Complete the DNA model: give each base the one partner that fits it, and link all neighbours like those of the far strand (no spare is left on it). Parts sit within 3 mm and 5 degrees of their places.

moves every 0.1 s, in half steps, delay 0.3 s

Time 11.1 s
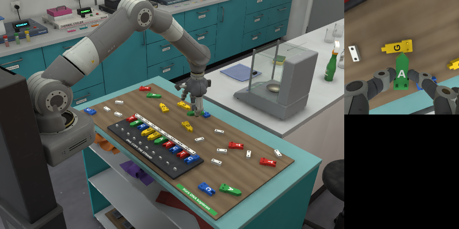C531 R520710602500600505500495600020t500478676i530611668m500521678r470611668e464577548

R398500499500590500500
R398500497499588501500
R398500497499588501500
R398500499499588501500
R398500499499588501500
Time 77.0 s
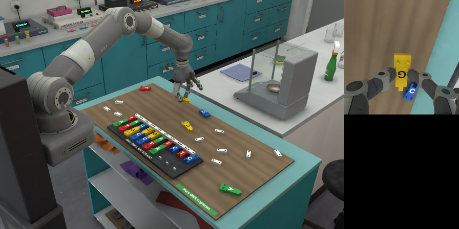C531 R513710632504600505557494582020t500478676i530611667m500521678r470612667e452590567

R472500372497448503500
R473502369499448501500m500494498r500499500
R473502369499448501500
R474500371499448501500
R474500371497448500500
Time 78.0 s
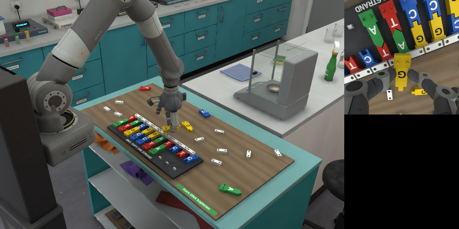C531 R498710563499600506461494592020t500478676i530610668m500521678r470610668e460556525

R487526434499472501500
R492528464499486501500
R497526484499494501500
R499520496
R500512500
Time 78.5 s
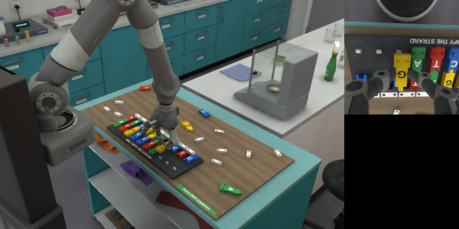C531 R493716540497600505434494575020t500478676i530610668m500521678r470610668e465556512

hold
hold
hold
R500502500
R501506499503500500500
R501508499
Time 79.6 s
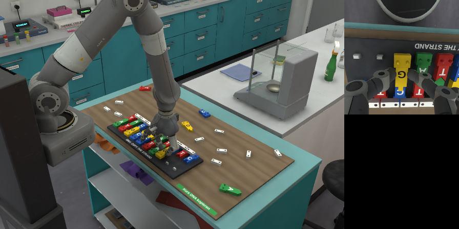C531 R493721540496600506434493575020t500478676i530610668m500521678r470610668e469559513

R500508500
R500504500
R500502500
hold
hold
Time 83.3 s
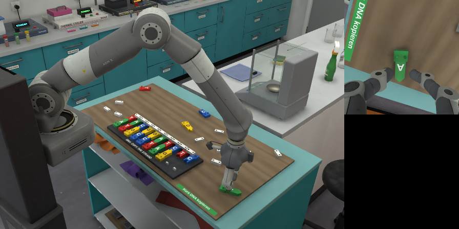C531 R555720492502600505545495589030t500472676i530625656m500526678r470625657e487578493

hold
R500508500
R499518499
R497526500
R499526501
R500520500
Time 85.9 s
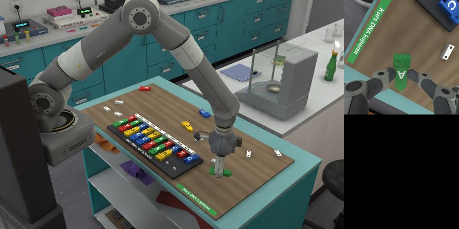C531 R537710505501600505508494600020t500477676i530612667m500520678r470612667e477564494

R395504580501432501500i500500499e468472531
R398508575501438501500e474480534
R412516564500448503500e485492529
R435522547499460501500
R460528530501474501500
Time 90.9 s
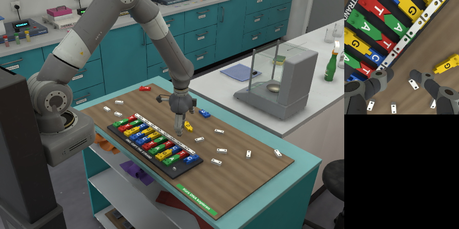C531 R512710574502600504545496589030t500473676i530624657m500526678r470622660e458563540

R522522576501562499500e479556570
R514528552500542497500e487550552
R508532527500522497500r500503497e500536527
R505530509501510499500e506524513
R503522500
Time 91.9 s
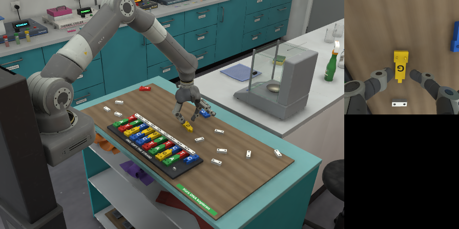C531 R519720599505600502591495540030t500473676i530624657m500526678r470619662e453583562

R500504500
R499512499
R499520499
R499526499
R500526500
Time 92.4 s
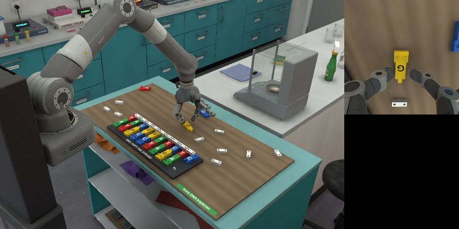C531 R519720598505600502591495540030t500473676i530624657m500526678r470618663e454583562

R499518501
R499510501t500505500m500495500
R499506499
Rt500505500
Rt500505500m500495500
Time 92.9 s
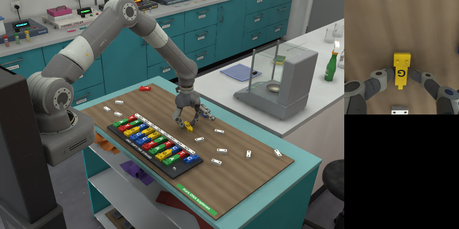C531 R519726598505600502591495540029t500473676i530624657m500525678r470619662e455587563

R500500500t500501500m500499500
Rt500503499i500497503m500495499r500504496
Ri500494505r500502499
R500498500t500504498i500493506m500494498r500501500
R500494500t500504499i500493506r500499500
R500482500i500493505
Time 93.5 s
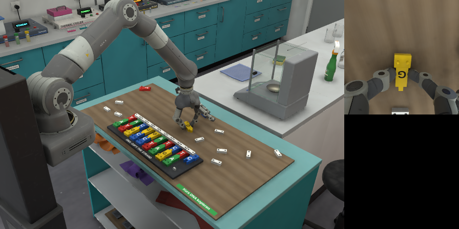C531 R519727598505600502591495540021t500477676i530623658m500521678r470618663e455587563

R500466500
R499450496500496500500i500498501r500502498
R498440486500490500500i500497502r500504497
R495446461500474500500
R491458436500454500500
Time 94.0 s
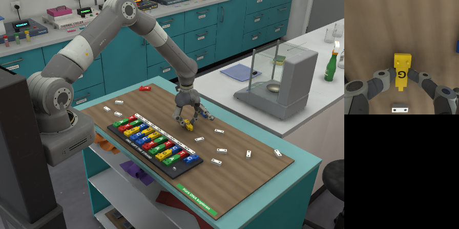C531 R519721598505600502591495541020t500478676i530613666m500521678r470612667e453582561

R489474409499438501500
R485488390499424501500
R483498381499416501500
R482500377500412503500
R483500376500412503500
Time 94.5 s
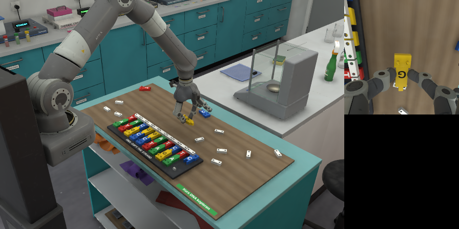C531 R516710581504600504567494574020t500478676i530610668m500521678r470614666e457566544

R483500376500412500500
R483502379500414500500
R483504381499414501500
R484512394499424501500
R488522414499438501500
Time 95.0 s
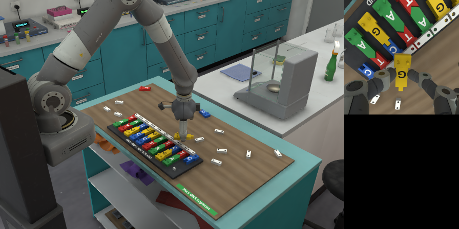C531 R511710547500600506489494599020t500478676i530610668m500521678r470615666e465557515

R492526440499458501500
R496528469500478500500
R498526489500490500500
R499518496
R500512500
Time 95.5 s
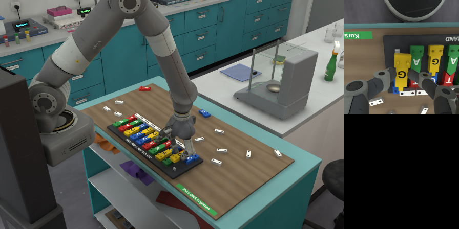C531 R508716523497600505435494576020t500478676i530610668m500521678r470615666e471558499

hold
hold
hold
R499502499
R499504499
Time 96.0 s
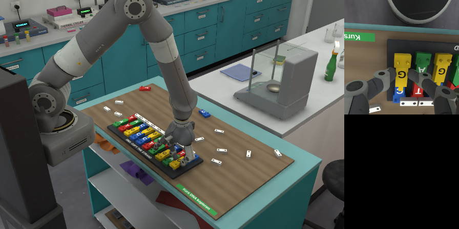C531 R508719523497600504434495575020t500478676i530610668m500521678r470615666e473560500

R499506499
R500508500
R500510500
R500510500
R500512500
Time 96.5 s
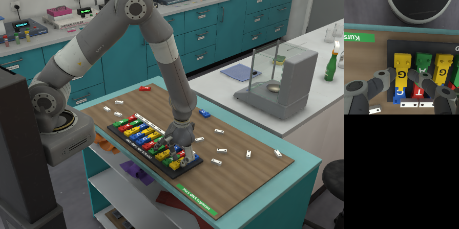C531 R508720523497600504434495575020t500478676i530610668m500521678r470615666e474561500

R500512500
R500508500
R500504500
hold
hold
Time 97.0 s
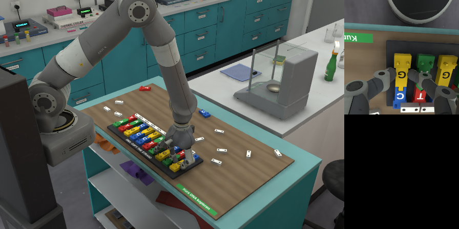C531 R508723523497600504434495575020t500478676i530610668m500521678r470615666e476563501

hold
Rt500502499m500497499r500501499
Rt500499500m500499500r500501500
Rt500498500m500502500
Rt500497500m500503500r500501499
Rr500501500
hold
R500498500t500498500m500503500
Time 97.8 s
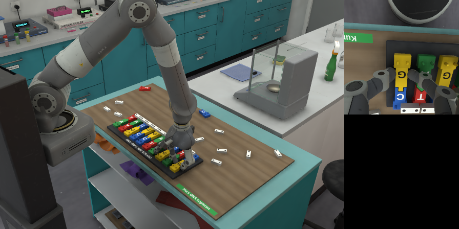C531 R508723523497600504434495575022t500476676i530610668m500522678r470614666e476563501

R500494500m500503500
R500486500t500498500m500503500
R500474500i500504497m500501500r500504497
R505462503501502499500t500502500i500514489m500499500r500511490e475474498
R514454509500508500500t500505499i500510493m500495499r500509493
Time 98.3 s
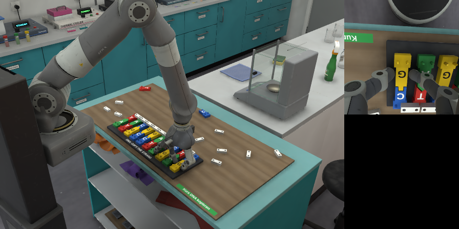C531 R508722523497600504434495575028t500474676i530610668m500525678r470613666e475562500

R535456522500518500500t500504500i500510492m500497500r500508493
R561468539500532500500t500502499m500498499
R586482555499546501500t500503499i500499501m500496499r500500499
R605492567499554501500t500501500i500502498m500499500r500502498
R615500572497560500500t500503500i500501499m500497500r500497502
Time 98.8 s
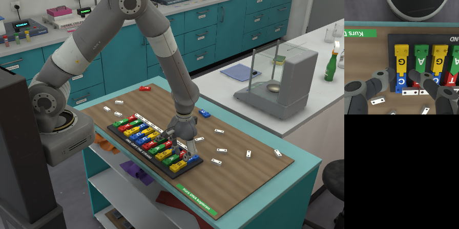C531 R516711528498600505446495584023t500477676i530622659m500523678r470623659e470558503

R613506571497560500500t500502500i500499501m500498500r500495504
R602514564499554499500t500499501i500504497m500499501r500502499
R583524552500544497500
R559532536500530497500m500501501
R530534519500516497500t500499500
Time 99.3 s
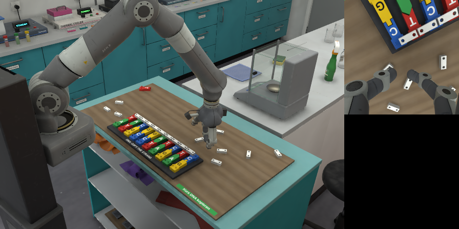C531 R543711545499600504492496600017t500479675i530620661m500520677r470620661e480573519

R511530506500506497500
R503522500
R501514499
hold
hold
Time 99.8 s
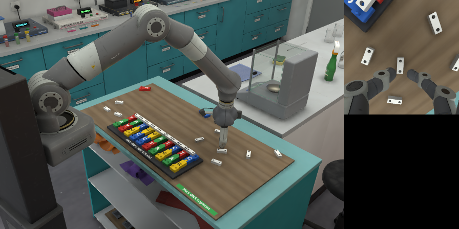C531 R554719552500600503513497599020t500477676i530623659m500520678r470625657e484584524

hold
hold
R499508499
R499516499
R499524499
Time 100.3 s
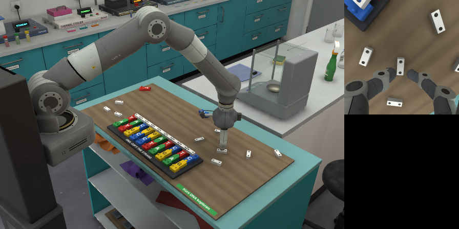C531 R554720552501600504512496599020t500477676i530623658m500520678r470625657e485584524

R500526500
R500522500
R500514500t500505500m500495500
R500508500
R500504500t500505500m500494500
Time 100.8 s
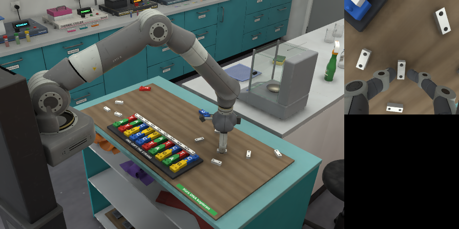C531 R554726551501600503512497599020t500477676i530623658m500520678r470625657e486588525

Rt500505500m500494500
Rt500503499i500501499m500495498r500498502
Ri500498502r500495504
Ri500496503r500494505
Ri500496504r500495504
R500496500r500493505
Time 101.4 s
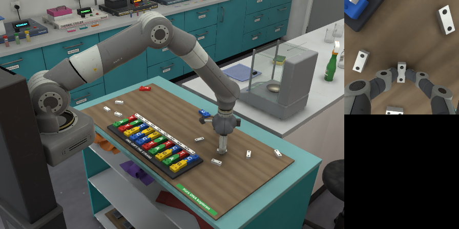C531 R554727552501600504512496599012t500481676i530622659m500516679r470623658e487589525

R500488500
R500472500i500499501r500493505
R499458501500502500500i500497502
R490446504
R475442508499504501500i500499501
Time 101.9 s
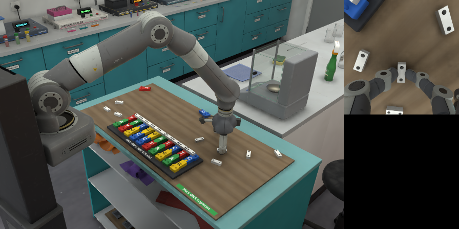C531 R554724551501600504512496599012t500481676i530618663m500516678r470614665e486587524

R449450518500510500500i500498502
R423464528500514500500
R400480535499518501500i500501499
R386494540499520501500
R380500542500520500500
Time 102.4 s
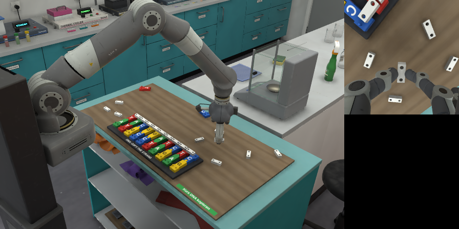C531 R546712554501600504518496598012t500481676i530615665m500516678r470611667e476573526

R378500544501522501500i500499500
R378500544500522503500e432468541
R378500544499522501500i500496502
R378500544499522501500i500496503r500499500
R377500542499520501500
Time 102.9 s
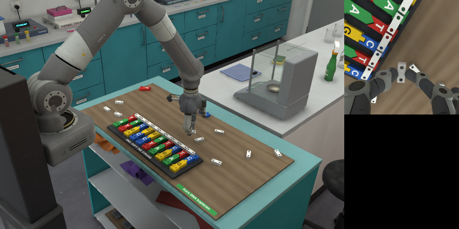C531 R513710566502600504537496593012t500481676i530615665m500516678r470611667e458561536

R380500542499520501500
R380500542500520503500
R378500544501522501500
R380500542500522500500
R381502544500520500500
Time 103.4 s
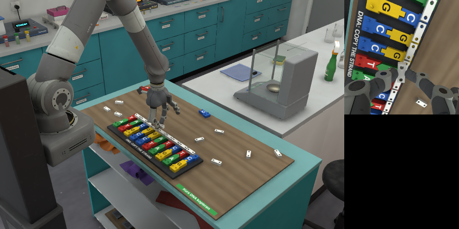C531 R476710579502600503557497582012t500481676i530611668m500516678r470610668e438555545

R385506543500520500500
R406512533499518501500
R428516524500512503500
R457520514501506501500
R480520507500504500500
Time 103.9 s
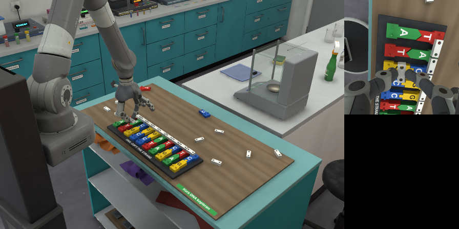C531 R445711590503600502572497569012t500481676i530610668m500516678r470610668e416554553

R493516504
R499510501
hold
hold
hold
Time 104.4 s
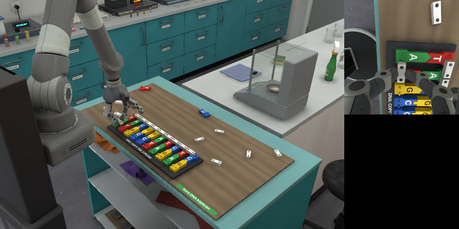C531 R438716593503600502575497566012t500481676i530610668m500516678r470610668e413557557

R499504501
R498506504500502503500
R500508503
R500510500
R500510500
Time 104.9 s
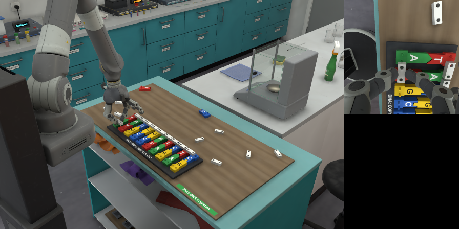C531 R438717593502600502575497566012t500481676i530610668m500516678r470610668e414558558

R500510500
R500510500
R500506500
R500502500
hold
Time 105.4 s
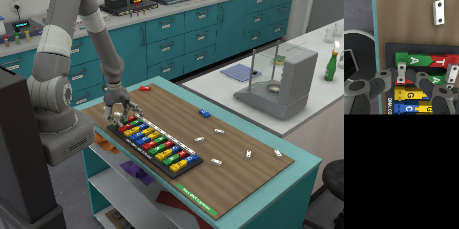C531 R438719593502600502576498566012t500481676i530610668m500516678r470610668e415560559

hold
Rt500502499m500498499
Rt500501500m500499500
Rt500498500m500501500
Rt500497500m500502500
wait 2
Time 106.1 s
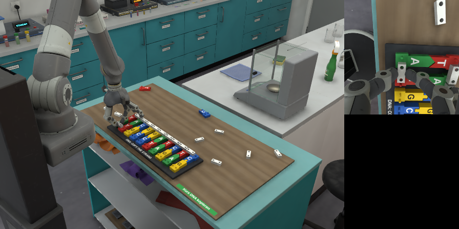C531 R438720593502600502576498565014t500480676i530610668m500517679r470610668e415560560

R500498500t500499500i500505496m500502500r500505497
R500494500i500510493r500509494
R500488500t500499500i500511491m500502500r500511492
R500480500i500509493r500509493
R497472505i500504496r500506495
R493466514i500505496r500504497
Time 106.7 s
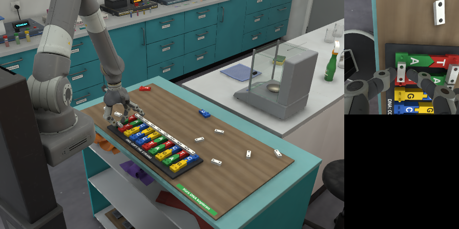C531 R438719593502600502576498565018t500478676i530620661m500520678r470617663e415559559

R482468534i500505496
R471476563499498499500
R458486588i500502498
R448494607500498500500e447534536
R445502613501496499500
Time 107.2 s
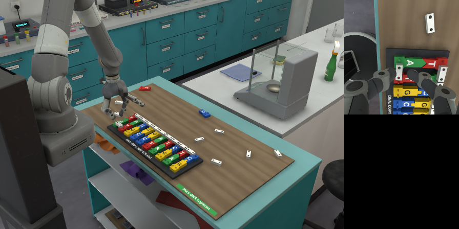C531 R435711601502600502575498566020t500478676i530624658m500521678r470624657e408556557

R443508614
R450514603
R459524584503498500500
R472530556
R487532530
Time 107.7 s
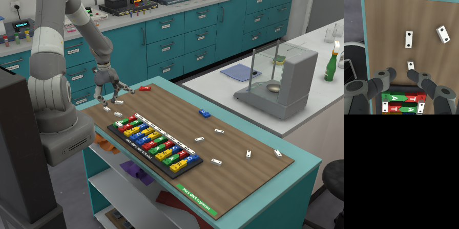C531 R420712631503600501574497567020t500477676i530623659m500521678r470624657e395569568

R496528511
R500522503
R500512500
hold
hold
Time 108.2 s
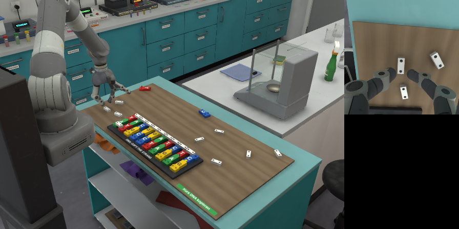C531 R416719640503600502573497568020t500477676i530623659m500521678r470624657e393578574

R501500499
hold
hold
R499508499
R499516499
R500524500
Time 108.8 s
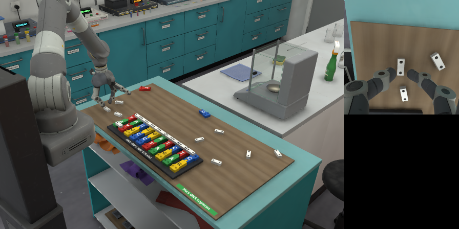C531 R416720640502600503573496568020t500477676i530623659m500521678r470624657e394578574

R500526500
R500522500
R500514500t500505500i500502498m500495500
R500508500t500506500m500494500
hold
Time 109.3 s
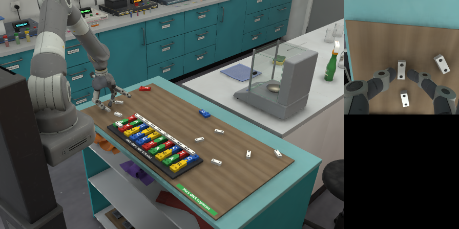C531 R416726639503600502573497568020t500477676i530623659m500521678r470624657e394582576

Rm500498500
Rt500503498i500501499m500495497r500498501
Ri500499501m500494497r500496504
Rt500505498i500497502m500493497r500493505
Ri500497502m500494499r500492506
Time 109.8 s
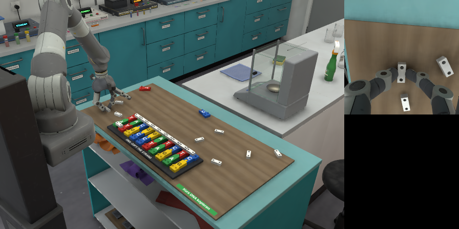C531 R415727639502600502573497568012t500481677i530622660m500517679r470624657e394582577

R500496500i500497502r500493505
R500488500i500494504r500494504
R500472500t500504499i500493505r500495503
R501458499
R506446489
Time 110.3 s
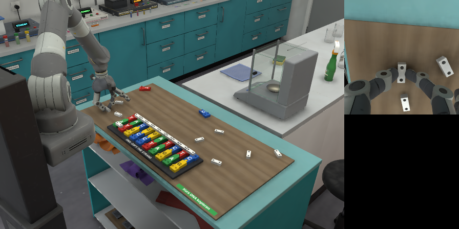C531 R415726639502600502573497568011t500482676i530618663m500517679r470615664e394582576

R513442478
R524450455
R537464430
R550482408499504501500
R557494396
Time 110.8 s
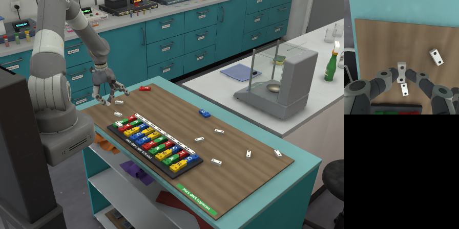C531 R418712634503600503573496568011t500482676i530611667m500517679r470610667e395570569

R559500392499504499500
R558500390
R556502391499502501500
R556506397499504501500
R548512412
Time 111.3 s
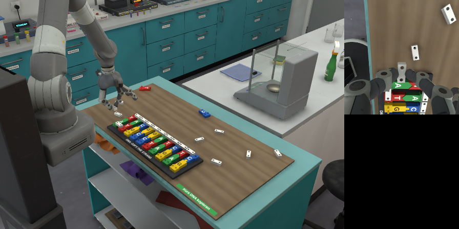C531 R432710609503600503575496566011t500482676i530611667m500517679r470610667e406557558

R534516433
R521520460
R513520481
R505516493
R500510500
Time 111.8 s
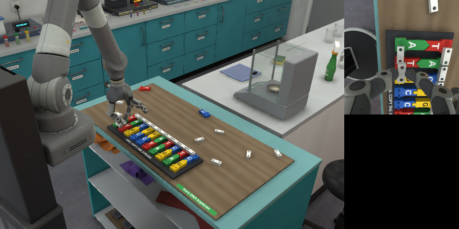C531 R445713585502600503576496565011t500482676i530611667m500517679r470610667e419554552

R500506500
R500502500500502500500
hold
hold
R500500500503498495500t500503499m500493497r500500501
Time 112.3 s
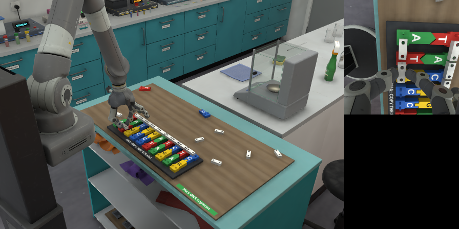C531 R445716584502600502577497564011t500482676i530611667m500517679r470610667e420555554

R500500500508496491500
R499502499
R499504499
R500508500
R500510500
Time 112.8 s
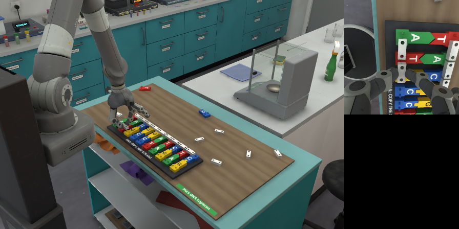C531 R445716584507600506575491565011t500482676i530611667m500516679r470611668e419555553

R500512500
R500510500
R500508500
R500506500
hold
